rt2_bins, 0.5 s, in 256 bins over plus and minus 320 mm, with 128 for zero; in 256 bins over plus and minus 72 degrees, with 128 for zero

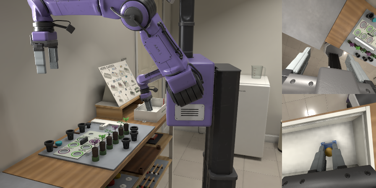R 225 -659 59, -25 8 -97, 30 95 0, 20. L 544 220 484, 0 0 -100, 0 -100 0, 94. Base. Camera 154 1105 613, 7 -97 -24, -100 -7 -1

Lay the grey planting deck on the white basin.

0 128 128 133 128 128 128 164 128 128 128 128 128 128 0 128 128 128
